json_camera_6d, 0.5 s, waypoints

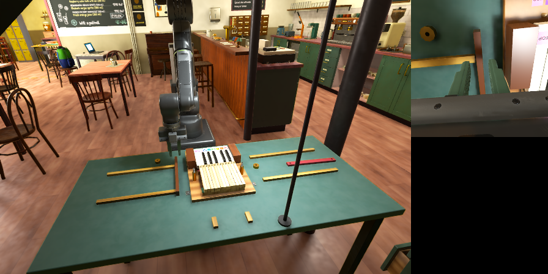R -131 68 919, 3 87 49, 99 -10 11, 26. Base. Camera 1323, -3 -87 -49
{"arm": {"position": [-0.131, 0.068, 0.919], "rotation": [-0.146, -0.477, 0.867, 0.989, -0.098, 0.112], "gripper": 0.026}, "base": [0.000, 0.000, 0.000]}

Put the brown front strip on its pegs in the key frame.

{"arm": {"position": [-0.121, 0.127, 0.872], "rotation": [-0.146, -0.478, 0.866, 0.989, -0.099, 0.112], "gripper": 0.026}, "base": [0.000, 0.000, 0.000]}
